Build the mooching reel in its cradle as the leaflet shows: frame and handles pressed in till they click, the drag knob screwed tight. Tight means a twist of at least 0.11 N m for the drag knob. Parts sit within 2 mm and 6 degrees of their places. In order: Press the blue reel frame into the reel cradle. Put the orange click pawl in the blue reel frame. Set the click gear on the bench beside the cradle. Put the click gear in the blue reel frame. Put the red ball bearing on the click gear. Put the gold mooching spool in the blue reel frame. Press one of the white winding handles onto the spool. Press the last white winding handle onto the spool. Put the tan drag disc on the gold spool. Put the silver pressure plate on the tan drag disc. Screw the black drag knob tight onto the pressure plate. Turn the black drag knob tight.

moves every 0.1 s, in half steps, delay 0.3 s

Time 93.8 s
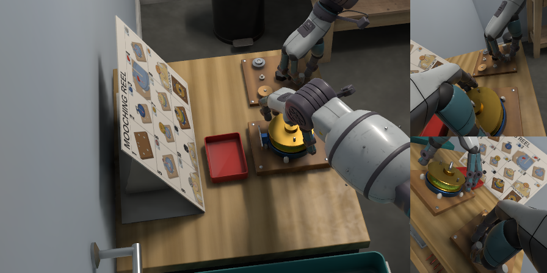C550 R547818568499600501410500457012t521539653i534572655m509571655e606762690 L535812517510599506556500417119t521514652i530370653m505370654e617767405

Rt503524492i498492496m499493495
Rt503523492i498490496m499491495
Rt502522493i498488496m499489495
Rm500488495
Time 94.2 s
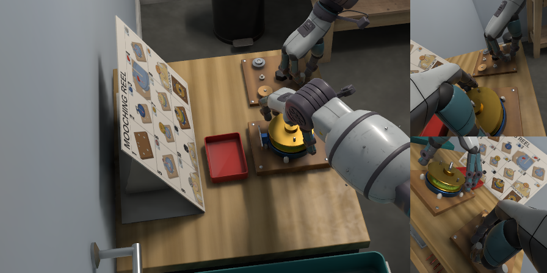C550 R547818568499600501410500457009t521540653i534569655m509569655e606762690 L536812517510599506556500417119t521514652i530370654m505370654e618767405

hold
R500498500 L500498500
R500492500e500490498 L500490500
R500484500e502484500 L500478500
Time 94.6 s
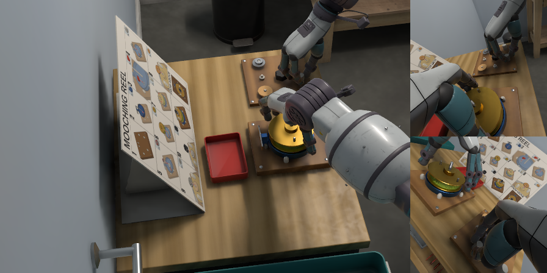C550 R547818568499600501410500457006t522543652i534569655m508570654e606762690 L536812517510599507556500417119t521514652i530370654m505370654e618767405

R500474498e502482500 L500464500
R501466496e500482498 L500454498
R496456481e491472484 L490446479498500502500
R490452461500504500500e476468460 L477448454497500503500
